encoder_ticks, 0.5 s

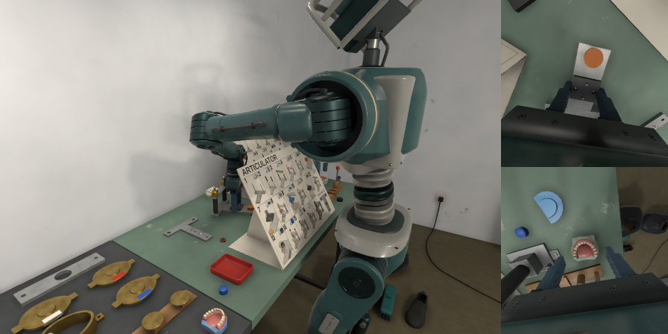R joints 95 94 -124 114 -104 64 26, 293 -455 63, -1 -1 -100, -5 -100 1, 74. L joints 82 7 -114 76 -92 64 -86, 459 0 29, -1 1 -100, -38 93 1, 47. Torso joints 489. Base. Camera -141 768 510, 54 -78 -32, -82 -57 -1
3124,3122,632,3344,870,2772,2344,74,2976,2124,750,2909,999,2780,1064,47,489,0,0,2048

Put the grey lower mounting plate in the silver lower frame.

3124,3121,632,3344,870,2773,2344,74,2976,2126,751,2911,999,2778,1064,58,488,0,0,2048
